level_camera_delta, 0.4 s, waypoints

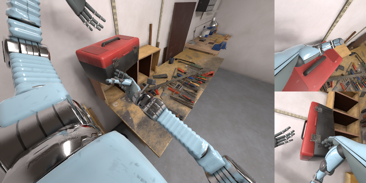R -119 256 356, -94 -34 5, -7 33 94, 108, tips 16 22 126, 27 183 112, 6 193 117, -14 184 111, -40 174 81. L -171 49 572, 88 47 -4, 26 -55 -79, 93, tips 110 -75 71, 37 -176 119, 6 -192 116, -15 -186 110, -43 -176 76. Camera 685, 0 71 71, 100 0 0

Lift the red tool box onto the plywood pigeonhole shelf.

R456499504500500500500t500500500i500500500m500500500r500500500 L560498457499501500499t500501500i500500500m501500500r500500500l500500500
